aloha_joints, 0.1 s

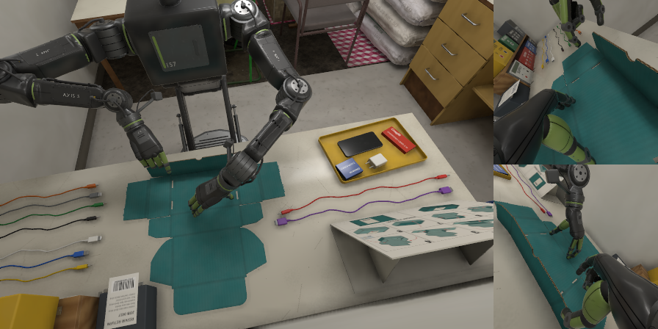R joints 105 54 -115 138 39 -57 77, 408 -118 97, 14 5 -99, 89 43 15, 44, tips 15 6 121, 15 88 122, 6 44 74, -10 40 66, -22 40 59. L joints 72 22 -75 70 98 -65 -48, 538 17 28, 0 0 -100, -4 100 0, 96, tips 15 12 123, 21 -105 125, 5 -107 126, -13 -107 122, -28 -104 102. Torso joints 353. Base. Camera 870 105 755, -52 5 -85, 17 98 -5
[1.255, 0.382, -1.307, 1.222, 1.709, -1.131, -0.837, 1.00, 0.015, 0.012, 0.123, 0.021, -0.105, 0.125, 0.005, -0.107, 0.126, -0.013, -0.107, 0.122, -0.028, -0.104, 0.102, 1.830, 0.936, -2.014, 2.412, 0.683, -0.992, 1.352, 0.46, 0.015, 0.006, 0.121, 0.015, 0.088, 0.122, 0.006, 0.044, 0.074, -0.010, 0.040, 0.066, -0.022, 0.040, 0.059, 0.353, 0.000, 0.000, 0.000]

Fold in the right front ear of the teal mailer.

[1.255, 0.382, -1.307, 1.222, 1.709, -1.131, -0.837, 1.00, 0.015, 0.012, 0.123, 0.021, -0.106, 0.124, 0.005, -0.107, 0.126, -0.013, -0.107, 0.122, -0.028, -0.104, 0.102, 1.823, 1.054, -2.044, 2.402, 0.639, -0.793, 1.192, 0.47, 0.015, 0.005, 0.122, 0.015, 0.090, 0.124, 0.006, 0.044, 0.074, -0.010, 0.040, 0.065, -0.022, 0.040, 0.059, 0.353, 0.000, 0.000, 0.000]
